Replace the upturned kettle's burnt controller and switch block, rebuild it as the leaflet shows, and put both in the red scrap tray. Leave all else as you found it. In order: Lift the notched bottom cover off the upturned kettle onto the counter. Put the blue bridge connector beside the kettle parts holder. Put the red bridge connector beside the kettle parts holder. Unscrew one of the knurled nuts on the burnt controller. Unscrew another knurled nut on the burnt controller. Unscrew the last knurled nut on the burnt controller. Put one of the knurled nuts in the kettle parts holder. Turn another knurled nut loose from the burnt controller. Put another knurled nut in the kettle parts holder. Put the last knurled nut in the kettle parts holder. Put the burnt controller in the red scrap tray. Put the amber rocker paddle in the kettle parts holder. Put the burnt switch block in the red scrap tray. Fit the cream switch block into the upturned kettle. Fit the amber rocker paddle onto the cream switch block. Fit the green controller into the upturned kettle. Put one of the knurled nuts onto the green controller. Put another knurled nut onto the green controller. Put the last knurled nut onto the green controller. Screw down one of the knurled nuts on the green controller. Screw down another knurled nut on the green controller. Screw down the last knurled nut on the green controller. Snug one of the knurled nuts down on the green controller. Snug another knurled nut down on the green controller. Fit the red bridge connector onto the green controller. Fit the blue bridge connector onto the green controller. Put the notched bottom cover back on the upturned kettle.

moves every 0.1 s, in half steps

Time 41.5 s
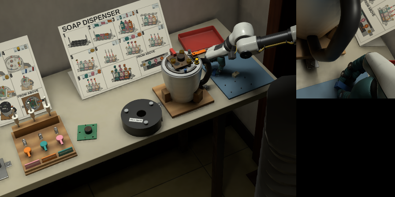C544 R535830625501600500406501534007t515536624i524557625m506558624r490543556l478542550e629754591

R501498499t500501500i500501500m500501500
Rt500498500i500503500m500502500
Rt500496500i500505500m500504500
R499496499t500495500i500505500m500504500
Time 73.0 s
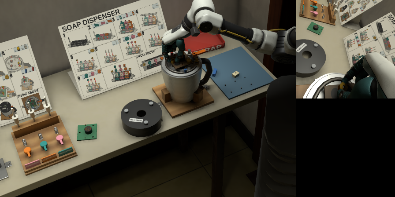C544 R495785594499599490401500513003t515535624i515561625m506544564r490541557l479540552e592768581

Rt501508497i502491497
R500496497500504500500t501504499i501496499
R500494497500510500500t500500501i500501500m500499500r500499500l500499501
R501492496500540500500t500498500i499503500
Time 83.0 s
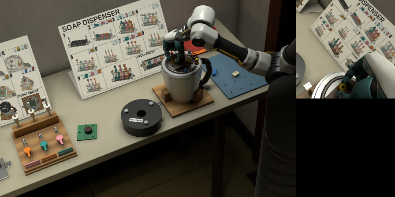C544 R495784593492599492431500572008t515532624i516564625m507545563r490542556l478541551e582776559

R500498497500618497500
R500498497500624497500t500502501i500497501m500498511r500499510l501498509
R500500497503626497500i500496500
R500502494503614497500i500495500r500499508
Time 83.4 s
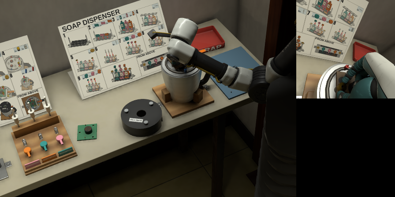C544 R495785593489599499507502600005t515532625i515563626m507543571r490540564l479539558e565773542

R501500496503566497500t501503499i500496499l500500502
R501498499501504499500t501508497i501491497m500501498r500500498l500500498
R503498500500440500500t502512495i502487495m500500497r500500497
R503496500500396500500t502513496m500500497l501500497
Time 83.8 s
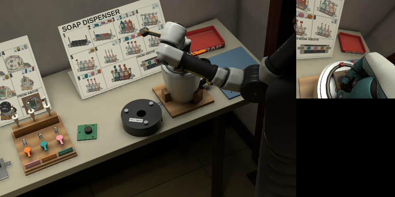C544 R495785593490599501519501598004t515534624i515561625m507544572r490540564l479539558e562772541

R503496500500378500500t501514496i502487496m500500497r500500497l501501497
R500496500501376501500m500500497r500500497
R499496499501382501500m500500497l500500498
R499496499501388501500m500500497r500500497l500500498
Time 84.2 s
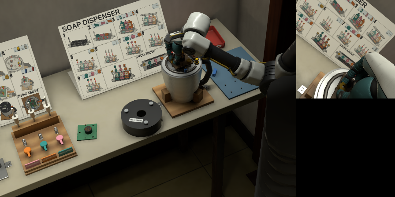C544 R495785594493600494439500579003t516534624i515561625m507544569r490540561l479540555e579777554

R499496499499394501500
R497496497497394500500m500500497r500501497l500501498
R499494496497414500500t500508498i501493498m500500499r500500499l500500499
Rt500501500i500499500m500500501r500500501l500500501
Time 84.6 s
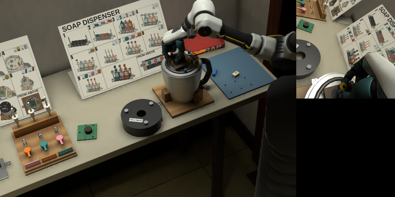C544 R495785594499600491402501521003t515534624i515561625m507544566r490541558l479541553e591769578

R501492496499510501500t500498500i500502500
R501492496499560501500t500496500i500504500
R501492496500592500500
R501494496500606500500
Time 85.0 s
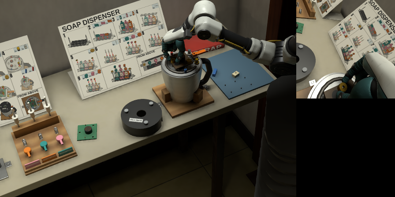C544 R495784593495599490413500549009t515531624i515565626m507544567r490540560l478540554e587774569

R500496497501606499500t500498500i499500500m500500502r500500502l500500501
R501498499501612499500r500500503l500500502
R501498499501620499500t500501500i500498500m499500507r500500504l501499505
R501500496501628499500t500503500i501496500r500500505
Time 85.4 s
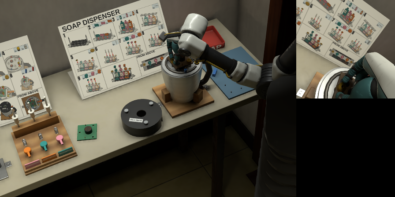C544 R495784594490599496472501596010t515529624i515565626m507544570r490540562l478540557e572776546

R500502494501628499500t500505499i501495499m499500503r500500503
R500502494503594497500t499504500i500496500m500500501r500500502
Rt500504499i500495498
R501498499501478499500t501508498i501490497m500500497r500500498l500500498
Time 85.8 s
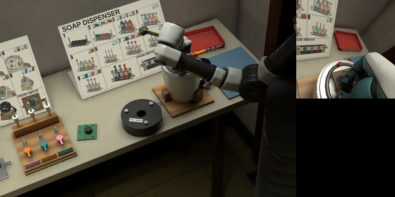C544 R495785593490599504535500594005t515533624i515562626m506543574r490540566l479539559e559770541

R503496500500420500500t502512496i502486495r500500497
R503496500500386500500l501500497
R503496500500374500500t501512496i502486496m500500497r500500497
R500496500500378500500m500500497r500500497l501501498
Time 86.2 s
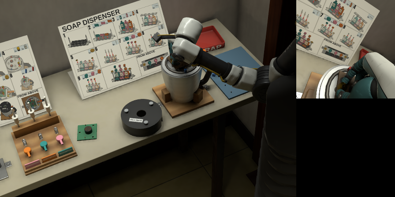C544 R495785594491600496468501595003t517534624i515561625m506544571r490540563l479539557e573776546

R499496499499386501500t499512496m500500497l500500498
R497496497499392501500m500500497r500500497l500500498
R499496496499394501500
R499496496499398501500t500510497i502489496m500500498l500500498
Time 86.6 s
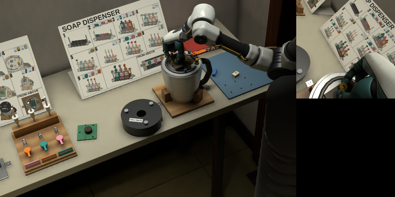C544 R495785594496600491411501545003t515534624i515560625m506544567r491540559l479540554e588774569

R500494497499428501500t501504499i501495499m501500500r500501500l500501500
R500494497499466501500t501499500i500501500m500500501r500500501l500500501
Rt500497500i499502500
Rt500496500i500503500
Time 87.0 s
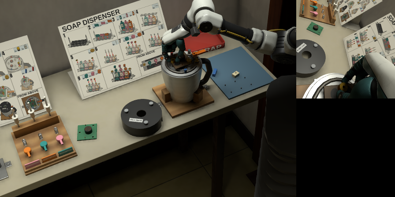C544 R495785594499600490401500513006t516532624i515562626m507544567r491540560l479540554e592768580

hold
Rt500499500
Rt500499500i500501500m500499503r500500502l500500502
Rm500499505r499501504l501499502
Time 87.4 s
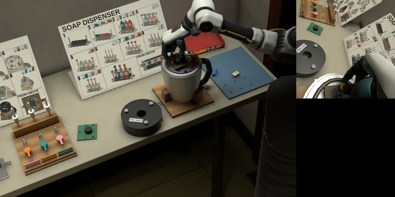C544 R495785593499599490401500513009t516530624i516564626m506544568r491540560l479540555e592768581

R500496497m500500505l501499503
R503484500501506499500t499499501m500500502r500500502l500500502
R504468504503514497500t499498501i500501500m500500501r500500502
R511466514506528494500t499499500l500500501
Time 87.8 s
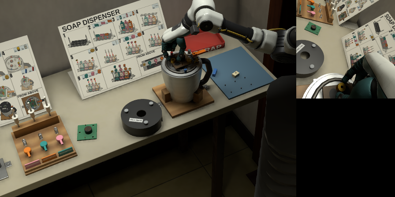C544 R495782594499600491402501518011t516529625i516565626m506543572r490540564l479539558e591767581

R514474523507544493500m500500501
R520484525508552494500
R520490525507556496500m500500501r500500501l500500501
R523494525507558496500
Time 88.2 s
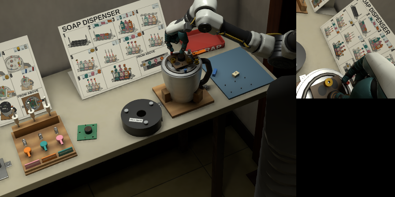C544 R499779600500600495413503549011t515528624i516566626m506543573r490540565l479539559e588770576

R521498524507558499500
R517504520507548499500
R514508514506538500500
R510506507504524499500
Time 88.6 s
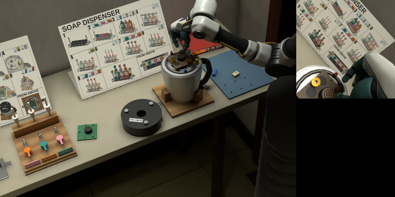C544 R503779604500600499435501576011t515528624i516566626m506543574r490540566l478539559e585773569

hold
hold
R500512500
R499526501
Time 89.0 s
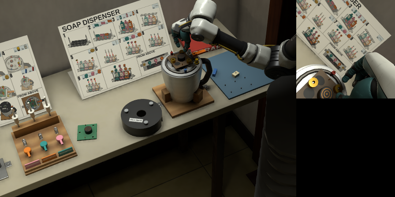C544 R503781605500600500439500579011t515528624i516566626m506543574r490540566l478539559e584774567

R499526499
R499514499
R501506499
R501502499t500504500i500495499
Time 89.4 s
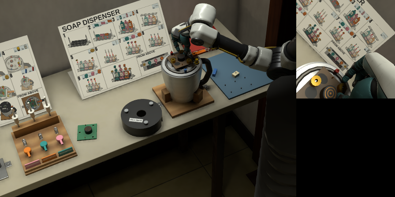C544 R503785605501600500438501579011t515528624i516566626m506543574r490540566l478539559e586775566

R501500499
R501500499499500499500i500496500
Rt500503499i500497499
Rt501508498i501492498m500500498r500500498l501501498
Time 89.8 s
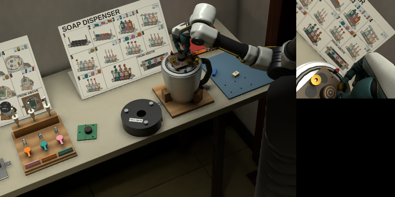C544 R503785605501600499438501579006t515531624i516562625m507543574r490540566l478539559e586774567

Rt501512496i502487495m500500497r500500497
Ri502488496m500500497l501500497
R500498497t501512496i502488496m500500497r500500497l501500497
Rm500500497r500500497
Rm500500497l500500498
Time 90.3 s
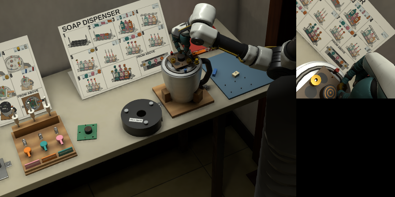C544 R503785606501600499438502579004t515533623i516560625m507543569r490540562l479540555e586774567

Rt501511497m500500497r500500497l500500498
hold
R500498497m500500497r500501497l500501498
hold
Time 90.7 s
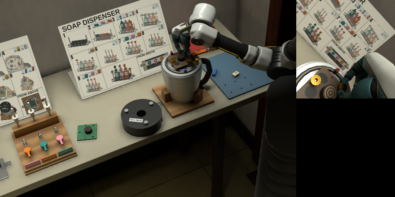C544 R503785606501600499438501579004t515533623i516560625m507543566r490541558l479540553e586774567

R499500496
Rm500501498r499501498l500501499
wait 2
Rt503520493i503480492r500501500
Rt505531486i506469485
